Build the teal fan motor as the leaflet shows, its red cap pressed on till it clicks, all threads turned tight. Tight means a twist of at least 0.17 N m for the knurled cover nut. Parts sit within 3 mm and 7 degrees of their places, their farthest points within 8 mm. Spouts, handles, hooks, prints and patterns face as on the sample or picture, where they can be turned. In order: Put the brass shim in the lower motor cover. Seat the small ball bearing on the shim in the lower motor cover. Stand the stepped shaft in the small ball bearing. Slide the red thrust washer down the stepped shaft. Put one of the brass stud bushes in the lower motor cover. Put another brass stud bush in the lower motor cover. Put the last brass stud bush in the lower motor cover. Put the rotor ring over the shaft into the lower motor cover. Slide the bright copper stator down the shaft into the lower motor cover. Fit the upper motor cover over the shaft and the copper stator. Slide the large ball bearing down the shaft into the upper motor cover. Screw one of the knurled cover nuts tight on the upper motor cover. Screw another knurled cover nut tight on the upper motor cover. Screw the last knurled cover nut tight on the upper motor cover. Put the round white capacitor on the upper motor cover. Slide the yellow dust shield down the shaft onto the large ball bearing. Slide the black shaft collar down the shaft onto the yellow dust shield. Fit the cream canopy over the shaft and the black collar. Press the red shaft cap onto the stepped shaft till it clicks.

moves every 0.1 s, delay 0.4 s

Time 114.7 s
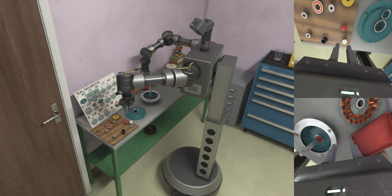C534 R494757698500600500453500588042e545658718 L464753577500600500569499572023e469657524

R517500518500505500500 B500500522
R517500518500505500500 L500499501 B500500522
R516500517500504500500 B500500522
R515500516500504500500 L500500501 B500500520
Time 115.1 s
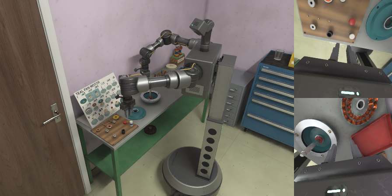C534 R494757697500600500453500588042e542658722 L466753566500600500564499577023e475657514

R516500516500504499500 L499500502 B500500518
R515500516500504499500 L499500503 B500500517
R514500515500504500500 L499500504 B500500516
R512500514500504500500 L499500504499501500500 B500500514
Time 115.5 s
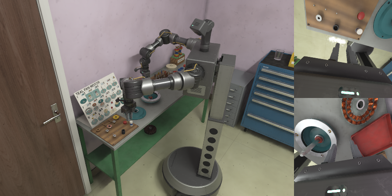C534 R494757697499600500453500588042e540657726 L468752557500600500559499581023e481657505

R511500512500503500500 L499499504 B500500511
R510500511500503500500 L499499504500501500500 B500500509
R509500509 L499500504 B500500507
R507500507500502500500 L499500504500501500500 B500500506
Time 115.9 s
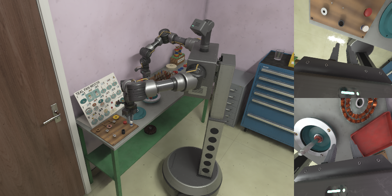C534 R495757698500600500454500589042e539657729 L470753552500600500554500584023e485657500

R506500506 L498500505
R504500505500501500500 L498500505500501500500
R504500504500501500500 L499500505500501500500
R503500503 L499500504500501500500
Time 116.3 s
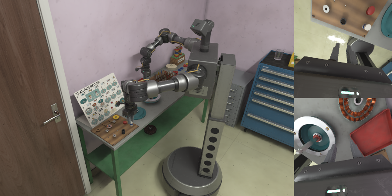C534 R496757700500600500455500589042e539657731 L471753550500600500553500585023e487657498

hold
R501499500
hold
hold
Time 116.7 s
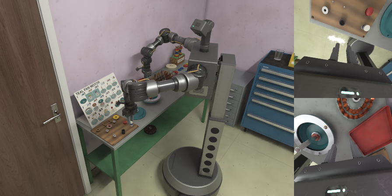C534 R498757701500600500456500590042e540657733 L470753551500600500554500584023e487657499

hold
R500492500
R498484500
R491483501
R482489502500499500500
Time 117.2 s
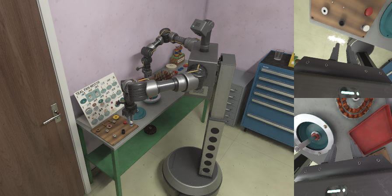C534 R498757702500600500456500590042e541657734 L470753552501600500555500584023e487657500

R469501503500497500500
R458513504500497500500
R452521504500497500500
R451523505500496500500
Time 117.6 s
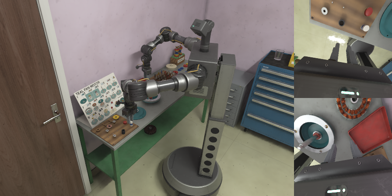C534 R497752702500600500456500590042e541654733 L470753552500600500555500584023e487657500

R455525504
R462526504501497501500
R477524502
R490519501
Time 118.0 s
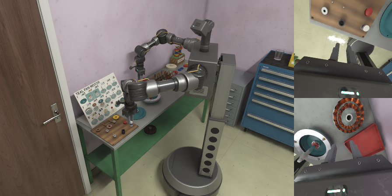C534 R478757704500600500452501588042e528660719 L470753552500600500555500584023e487657500

R498511501
hold
hold
R500500500500500500500
